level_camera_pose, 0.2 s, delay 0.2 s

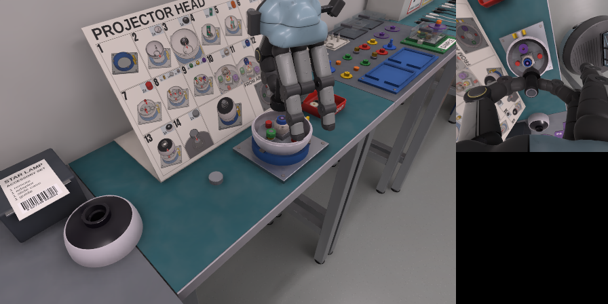R 84 295 488, 0 100 0, 38 0 -93, 17, tips 0 -23 157, 30 99 175, 0 18 159, -30 103 173. Camera 439, -3 66 75, 100 4 0
R521574372500600500538500407017t500500500i500500500m500500500r500500500

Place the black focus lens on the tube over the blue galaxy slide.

R524574376501600500536500407003t500504498i500497501m500494497r500493503
